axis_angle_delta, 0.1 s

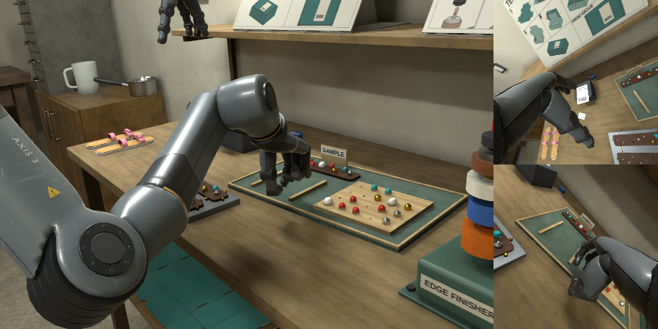R 543 -366 47, 1 0 -100, 100 -3 1, 9, tips 17 29 107, 25 64 109, 6 44 74, -13 40 67. L 619 -94 323, 0 0 -100, -100 0 0, 96, tips 17 13 122, 29 -106 123, 6 -107 125, -18 -107 121. Camera -114 -773 392, 75 56 -35, 57 -82 -8

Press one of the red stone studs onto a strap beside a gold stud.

right position: 1.8 -5.2 0.0; rotation: -0.01 -0.01 1.00 4.0; gripper: 0.8; thumb: 0.0 -0.1 0.0; index: -0.1 -0.1 0.0; middle: 0.0 0.0 0.0; ring: 0.0 0.0 0.0
left position: 0.0 0.0 0.0
